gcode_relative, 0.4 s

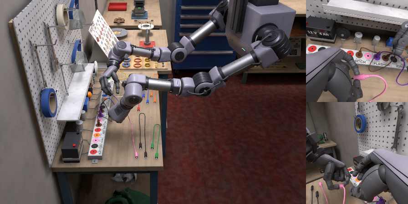R 692 -40 178, -18 68 -71, 87 44 21, 23, tips 15 28 124, 22 66 125, 5 65 125, -11 40 66, -27 38 59. L 682 38 99, -26 -61 -75, -91 -9 40, 0, tips 14 -35 108, 22 -56 109, 5 -44 63, -12 -42 56, -28 -39 52. Base. Camera 849 1265 1000, -22 -80 -56, -97 26 0

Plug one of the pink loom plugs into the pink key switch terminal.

T1 G91 G1 X0.0 Y0.0 Z0.0 A0.0 B0.0 C0.0 S22.5
T2 G91 G1 X-6.2 Y-27.4 Z14.6 A-6.2 B4.8 C2.8 S0.1
